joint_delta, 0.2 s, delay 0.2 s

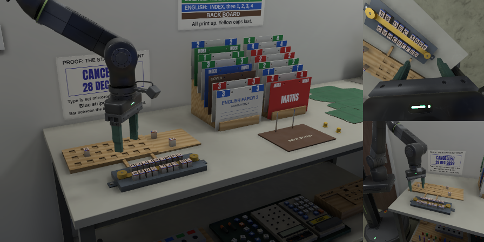R joints 37 39 83 0 58 33, 428 -363 970, 1 0 -100, -94 -33 -1, 71. Torso joints 481. Base. Camera -112 -1001 1343, 72 60 -36, 64 -77 0

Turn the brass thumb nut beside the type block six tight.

R493482419500600507539
